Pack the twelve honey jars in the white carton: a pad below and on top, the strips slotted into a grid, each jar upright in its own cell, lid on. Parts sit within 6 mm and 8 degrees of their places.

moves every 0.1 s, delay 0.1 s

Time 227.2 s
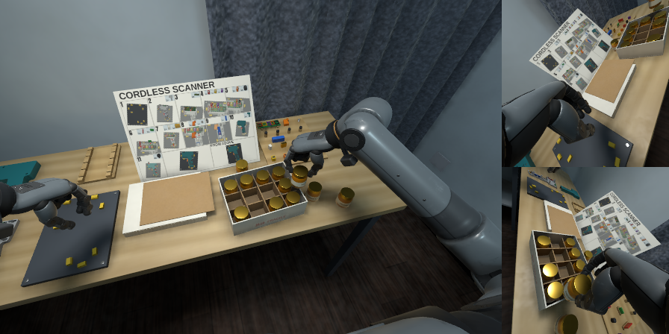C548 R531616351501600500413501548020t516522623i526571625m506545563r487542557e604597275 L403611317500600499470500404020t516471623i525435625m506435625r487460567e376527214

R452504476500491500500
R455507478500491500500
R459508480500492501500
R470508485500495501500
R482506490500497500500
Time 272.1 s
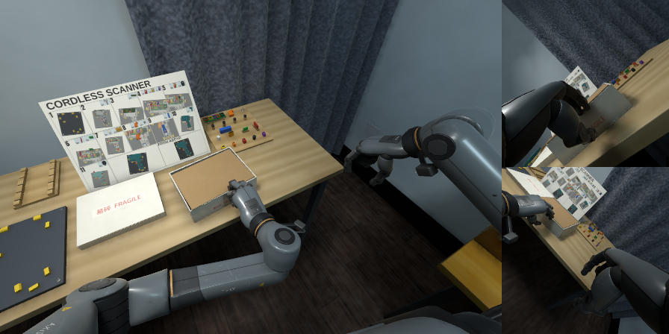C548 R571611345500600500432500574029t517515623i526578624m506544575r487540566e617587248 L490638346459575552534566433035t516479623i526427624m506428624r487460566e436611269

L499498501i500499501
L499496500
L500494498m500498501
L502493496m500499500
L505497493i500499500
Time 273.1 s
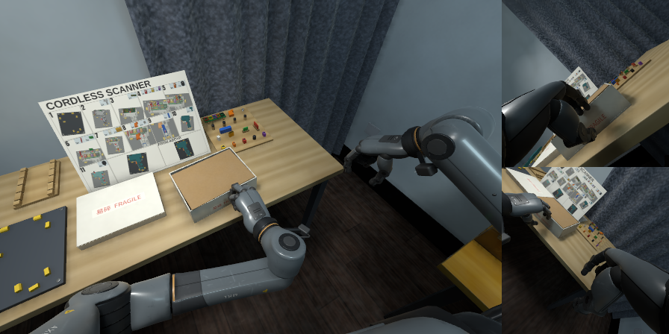C548 R571611345500600500432500574029t517515623i526578624m506544575r487540566e617587248 L492638343459575552534566433036t516479623i526427625m506427625r487460566e437612268

L495500507
L496500506
L497500505
L498499503
L499500502
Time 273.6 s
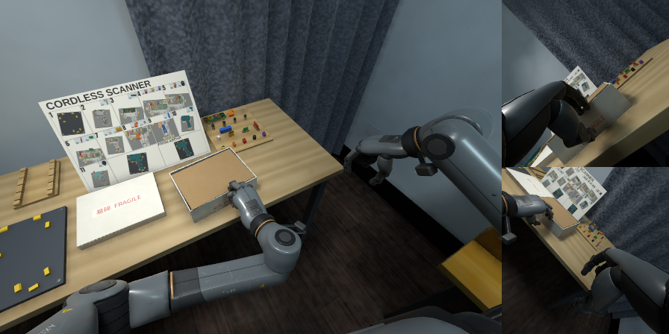C548 R571611345500600500432500574029t517515623i526578624m506544575r487540566e617587248 L491638346459575552534565433036t516479623i526427625m506428625r487460566e436611269

Lm500499500
L499500501m500498500
hold
Li500498499
L499499498
L499498495i500498500m500497501
L496497492e494499499
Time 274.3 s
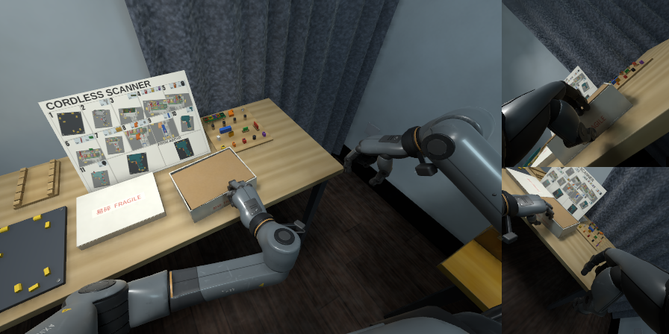C548 R571611345500600500432500574029t517515623i526578624m506544575r487540566e617587248 L490638345459575552535566433036t516479623i526427624m506427624r487460566e435611268

L492497490i500501500m500501500e489499498
L488497490i500501500
L488497491
L490498496
L492499502e495503494
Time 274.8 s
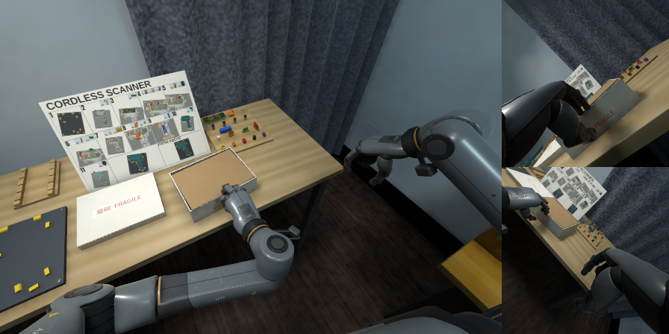C548 R571611345500600500432500574029t517515623i526578624m506544575r487540566e617587248 L485636341459575552534566433036t516479623i526427624m506427625r487460566e429612266

L495499504e499505493
L496500504e501504495
L497500504
L498500503
hold
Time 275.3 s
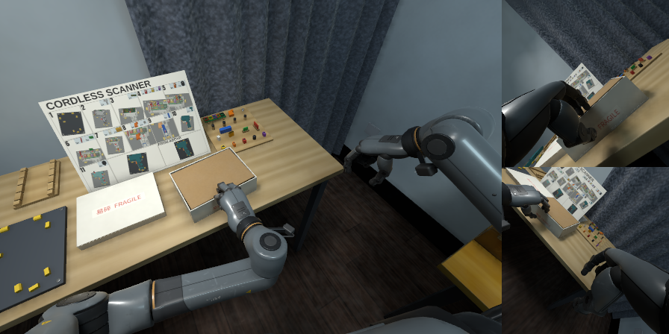C548 R571611345500600500432500574029t517515623i526578624m506544575r487540566e617587248 L483636343459575552534566433036t516479623i526427624m506427625r487460566e429613264

hold
hold
R493499500t500494500i500506500 L501497499
R483498502500501500500 L501494498
R470496504500502500500 L503487495499500499500
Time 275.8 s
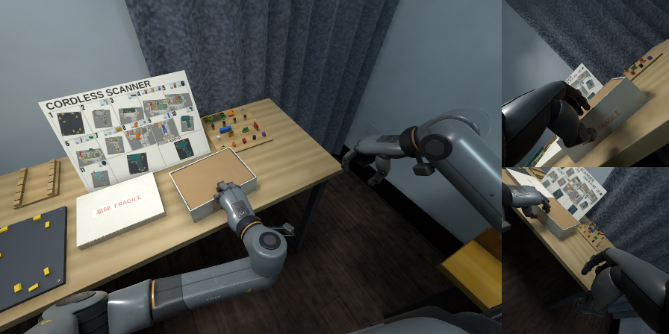C548 R567611345500600500433500574035t517511623i527582625m506544575r487540566e617587250 L483635343459575552534566433036t516479623i526427624m506427625r487460566e429613265

R459495505500503501500 L504479493
R451493505501504501500t500499500 L503469492e503503497
R449493505501504500500 L498464492e502504494
R448492505501503500500 L484470493498499498500e495507485
R448492506501503500500 L469480495495499496500e487511474
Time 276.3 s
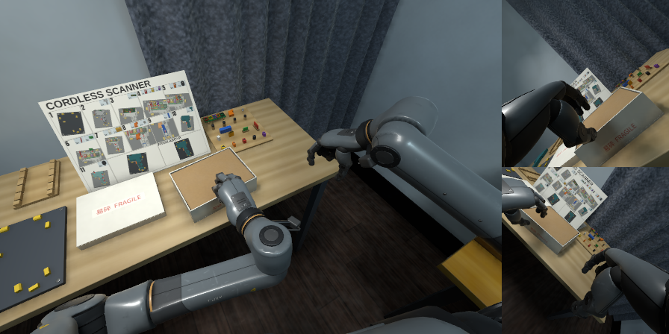C548 R541607348500600501438500578038t517509623i527584624m506544575r487540566e615585266 L481619339461577550536563432036t516479623i526427624m506427625r487460566e428615261

R448492506501504501500 L456492496494499495500e479510467
R447492506500504501500 L448500496494499495500e469504469
R447493506500504501500 L445503496494499494500e464498471
R448494506501503501500 L446505496494499494500e465494472
R448495506501503500500 L447505496494499494500e467491472
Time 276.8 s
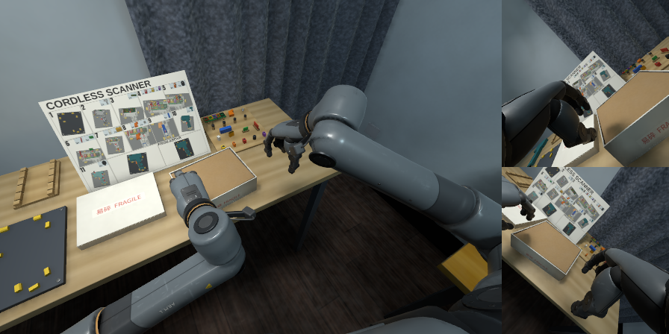C548 R513603352499600501443499582038t517509623i527584624m506544575r487540566e602587290 L454619336469586540543551425036t516479623i526427624m506427625r487460566e412616244

R448496505501503500500 L447506496493499494500e469489471
R447497505501504501500 L446507497493499495500e472488471
R448500505501504501500 L446508497494499495500e474486471
R448502506501503500500 L446508496494498494500e476484472
R449504506501503500500 L447509496493498494500e478483474
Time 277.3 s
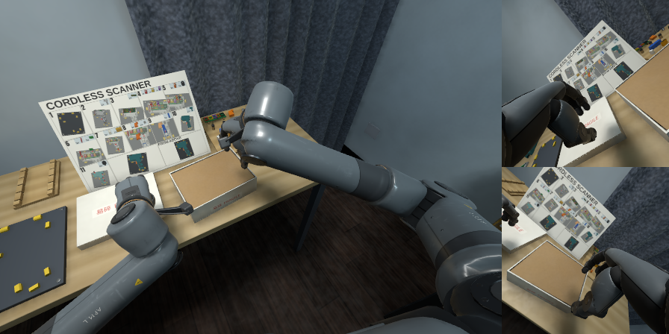C548 R487602355499600502449498586038t517509623i527584624m506544575r487540566e582590305 L428622334477593530548538421036t516479623i526427624m506427625r487460566e399610231

R449508505501504501500 L447510496493499494500
R450512505501504501500 L447510496494499494500
R451515506501503501500 L447511496494499495500
R453519506501503501500 L447512496494499495500e486482485
R455524506501503501500 L447513496494499494500e486482489
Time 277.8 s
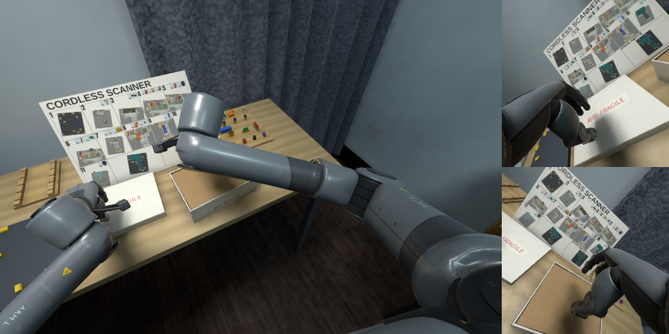C548 R457610358499600503455497589038t517509623i527584624m506544575r487540566e552590314 L396629331489598516553520418036t516479623i526427624m506427625r487460566e388599217

R457527505501504501500 L447513496494499494500e488483493
R460531505501504501500 L450514497494499495500
R463535505501503501500 L455513497494499495500
R469538505501503501500 L467511497496499496500
R476537504501503501500 L479507498498499498500
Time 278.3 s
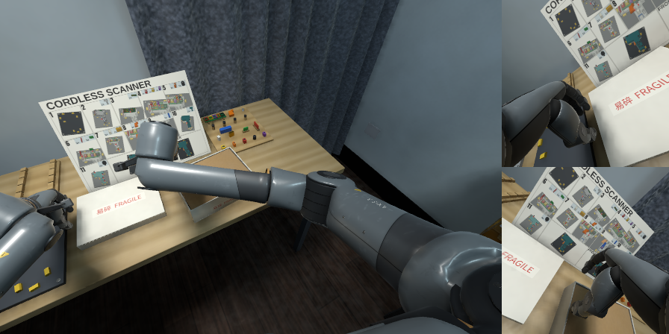C548 R435627361500600504461496592038t517509623i527584624m506544575r487540566e532590311 L371636330499600506556505417036t516479623i526427624m506427625r487460566e383592215

R485529503501503501500 L491503499
R493520501 L498500500
R498510501
hold
hold
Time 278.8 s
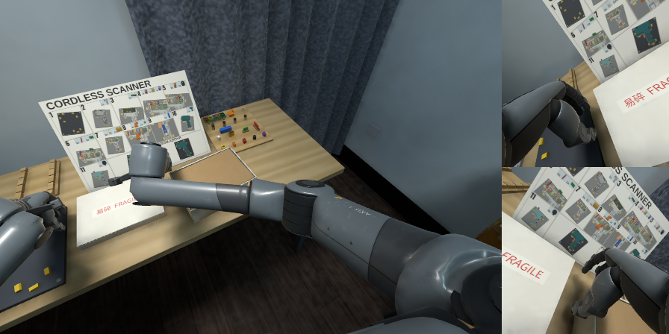C548 R430636361499600505464495593038t517509623i527584624m506544575r487540566e526591308 L368637329499600505556505417036t516479623i526427624m506427625r487460566e382592216

L500500500499500500500
hold
hold
R496503506500501500500 L499498505t500503500i500497500m500496500
R491505513 L497497511500500501500t500509500i501491500m500491500
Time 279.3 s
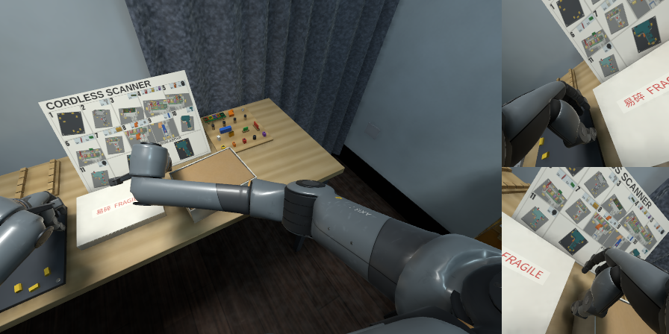C548 R429637363499600505464495593038t517509623i527584624m506544575r487540566e524591308 L368637330499600504556504417037t516480623i526426624m506427625r487460566e382592217

R488506515500501500500e480487499 L497497515500499501500t500512500i501489500m500488500
R489506515500501499500e481484500 L497499514
R493509509e487487501 L498505508m500496500
R498513503e495493501 L500512502
R500515500e498496501 L502515500
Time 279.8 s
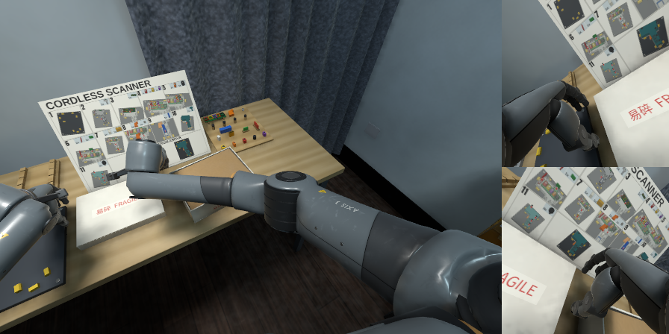C548 R425642368501600504465496594038t517509623i527584624m506544575r487540566e517584307 L367639335498600504557504418059t516491623i527416624m506415625r487460566e383593222

R499516499e496497499 L502516501
R498513499e496497499 L502514501
R496507499e495496499 L504509502
R494503497500501501500e493496498 L507504503
R493500496e493496497 L508500504
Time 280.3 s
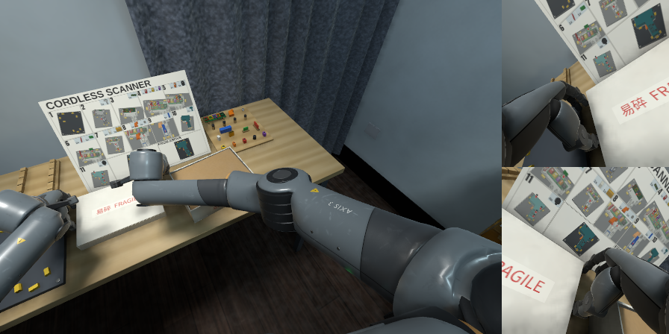C548 R423648367500600504466496594038t516509623i527584624m506544575r487540566e514582307 L369645336498600504557504418060t516491623i527416624m506415625r487460566e385596223

Re495497498 L506499503
R496499497500499500500 Lt502500500
R496500496t503499501i500500501 Lt502500501
Rt504499501 Lt503500501
R496499496 Li500499501
R495497496t504499500i500499500 L504497502
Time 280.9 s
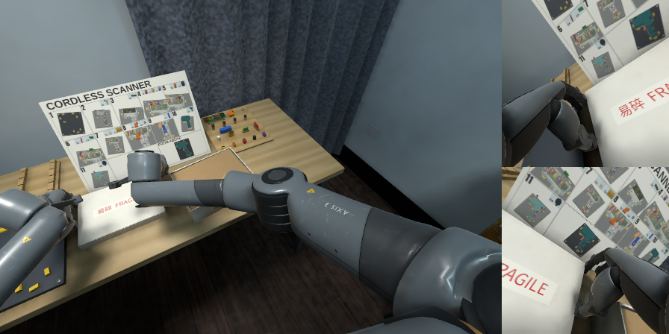C548 R422648367500600504466496594039t514509624i527585625m506544575r487540566e513582306 L369645337498600504558504418060t515491624i527415624m506415625r487460566e385597224

R495493496t503506500i500492500m500500499r500500499e500494504 L505493502t504501500
R496485496t503515499i499483498m500500497r500500497e504488510 L506485502
R497476497t503522497i498478496e508486511 L508476502t502498500i500499500m500501500
R501468498500498501500t503515498i499485497m500500497r500500497e513487514 L511467504501500500500t502494500i500501500m500503500r500500498
R506463499t502502500i500497500m500500497r500500497e519486517 L516462506t503490499i500502499m500505499r500500497
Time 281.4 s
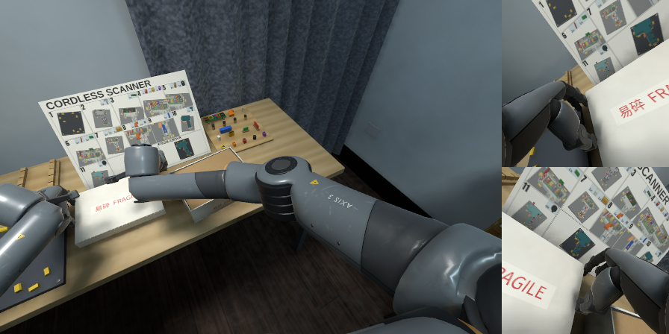C548 R423640368501600505467496594016t516524622i526571624m506544572r487540564e517576312 L370637337497600504558505418059t514491624i527416625m506416625r487460566e383594224

R512463501499497500500t501492501i501505501m500500497 L522463508500499499500
R516465504499496500500t500490501i501507501m500500497r500500497 L527465509500499499500t504495500i500503500m500501500r500500497
R521469506499496500500t500490501i501506500m500500497 L533469511500499499500t503500501i500502500m500498501r500500497
R526474507t500492501i500505500r500501499 L537472512t503502501i500501500
R529478508499497500500t501493500m500501500 L540477513500500500500m500498500r500499499e503500525
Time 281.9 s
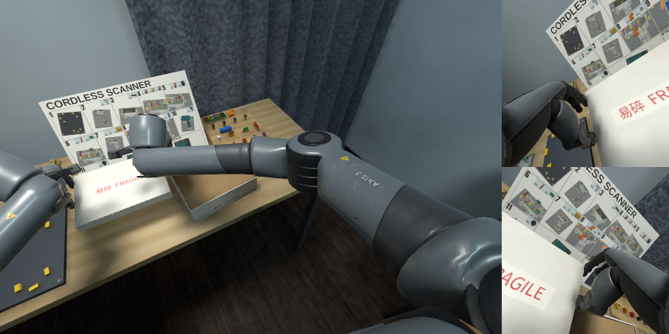C548 R434623372501600505464496593026t516518623i526577625m506544567r487540560e532570320 L382620340497600504560504420053t514487623i527417625m506418625r487459562e383593232

R531482509499496500500t501494500i500504500m500500502r500501502e533499507 L542482514501499500500t503501500i500499500m500498500e505501527
R532486510t501494500m500500503r500500503e534499505 L543487514t503502500r500500502
R533491510499497500500i500503500m500500503 L544491514500500499500
R534495511500496500500m500500503r500499503 L545495514500500499500m500499500r500501502
R535500511t502496500 L546499514500500499500r500500502
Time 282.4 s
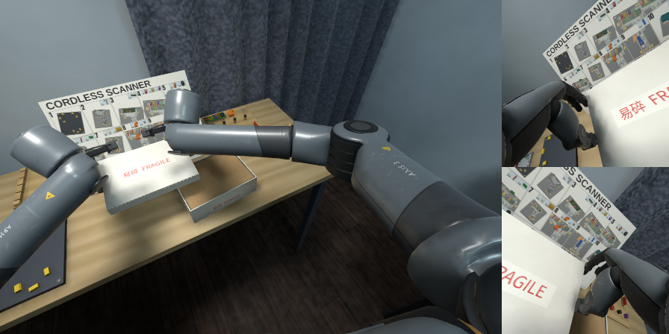C548 R454616380501600504461496592032t515514623i527581625m506544570r487541562e551569323 L403612347497600504563505422056t514489623i527417625m506416625r487459563e388595247

R535504511499497501500m500500502r500500502 L545504514500500499500r500500502
R533508511499496501500t502496500m500500502 L544508514501500499500t502502500i500498500
R529512510r500500501 L540513513501500499500
R524516507500497500500i500502500e519502496 L534517511500500499500e516505517
R515515503 L525515507500500499500r500500501
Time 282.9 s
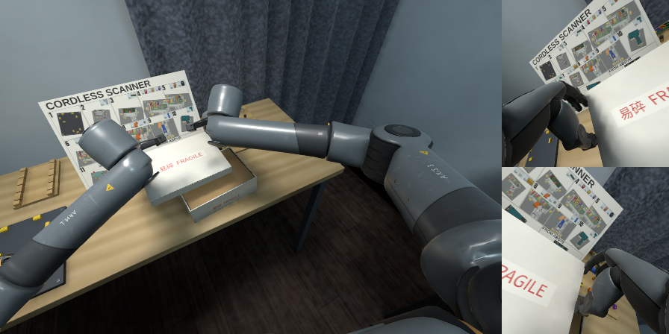C548 R473620388500600504459497591033t515513623i527581625m506544573r487540565e565571321 L423617353498600504565504424056t514489623i527417625m506416625r487459565e397599258

R506511500 L516511505
R500506498 L509506502
Rr500500501
Rm500500501
R495499496500498500500
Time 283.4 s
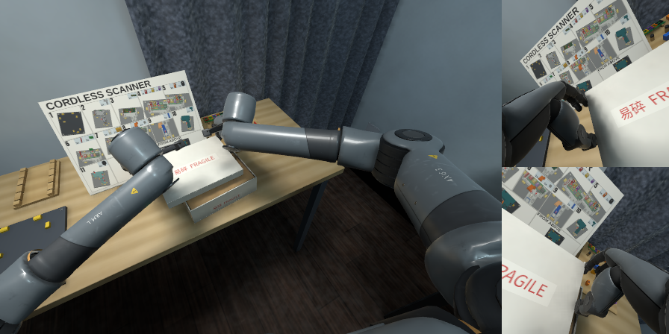C548 R478625389501600504458497591034t515513623i527582625m506544573r487540565e567572320 L428622354498600503566504425057t514489623i527417625m506416625r487459566e399600260

L504499502
R496498496 L505499502
R501498497499498499500 L510500501500501498500
R506499497499497498500 L516502501499500497500
R513499497498497497500 L522504501498500496500
R516501497497497496500 L526505501498500495500
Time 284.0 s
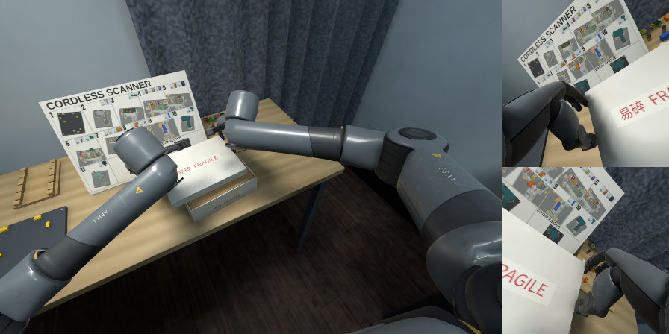C548 R483625390505600502457500590034t515513623i527583625m506544574r487540566e570571320 L433623354501600501566500425057t514489623i527417625m506416625r487459566e402601261

R513503497 L523506501499500496500
R508505497499498499500 L517507501
R502505496500498499500 L511507500500501498500
R499505495 L508505500
R499504495 L508503500
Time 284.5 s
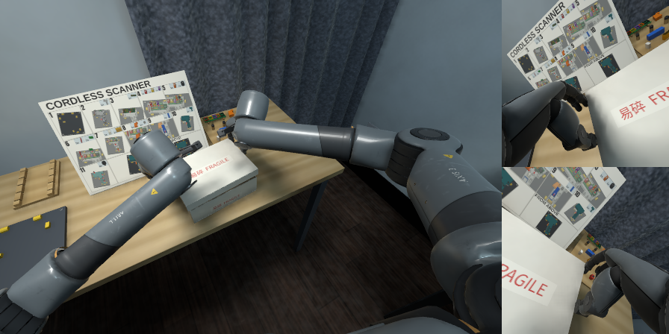C548 R489628390508600501456503590034t515512623i527583625m506544574r487540566e573571319 L440627354505600500567497426057t514489623i527417625m506416625r487459566e406603262

R500503495500498501500 L508502500501501500500
R499504496500498503500 L507502501501501502500
R497506496501498504500 L505502501501501502500
R495507496501499503500 L503502501501501502500
R494506497500499502500 L502503501
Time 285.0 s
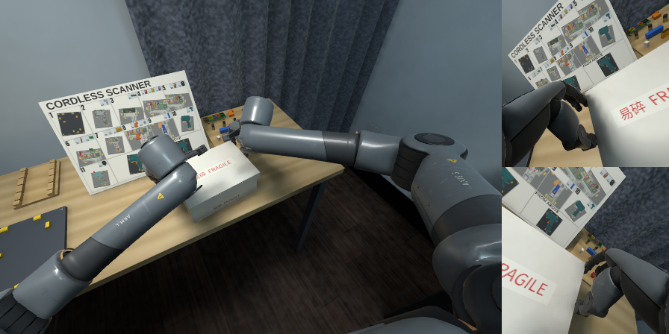C548 R490630389504600502456500590035t515512623i527583625m506544574r487540566e575573317 L441628354501600501567500426057t514490623i527417625m506416625r487459566e406604263

R494504497500498502500
R494503496500498501500 L503502502500501500500
L503502502
hold
hold
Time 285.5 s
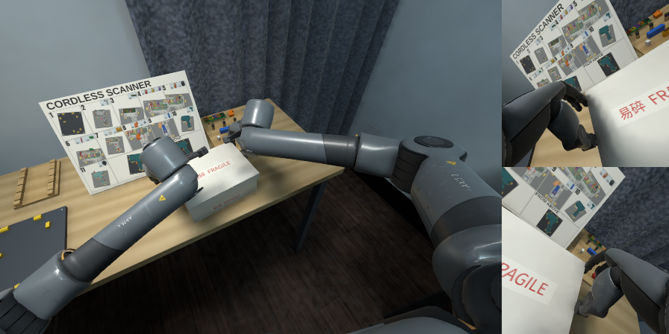C548 R490631389503600502456500590035t515512623i527583625m506544574r487540566e575573317 L440629354500600501567501426057t514489623i527417625m506416625r487459566e406604263

R495498497 L504499502
R495495497 L504495501
R495492497 L504492501
R495489497 L503489502e498495504
R495488497 L503488502e498495505
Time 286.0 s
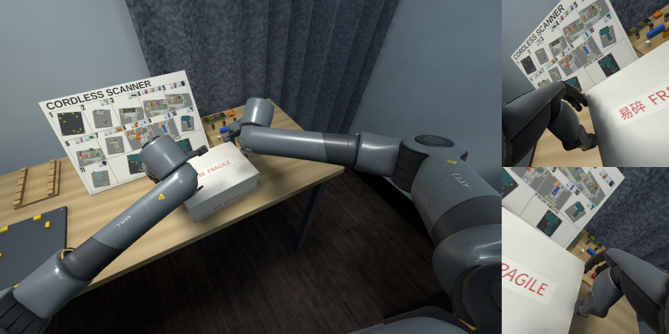C548 R490630389504600502456500590035t515512623i527583625m506544574r487540566e575573317 L441627354500600501567501426057t514490623i527417625m506416625r487459566e406603263

R494488497 L502488502e498496504
R489490496 L497490501
R484491496 L492491501
R479493496e487496506 L487494501
R475494496 L484495501
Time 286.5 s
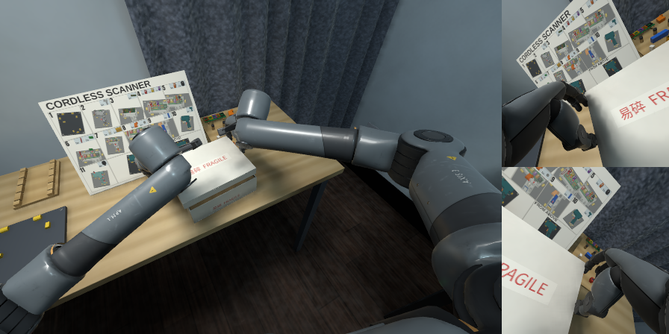C548 R486625390503600502456500590035t515512623i527583625m506544574r487540566e574571318 L437622354500600501567501426057t514490623i527417625m506416625r487459566e404601264

R475496496 L484496501
R476496496 L485496501
R481496496 L490497501
R487497496 L495497502
R492498496
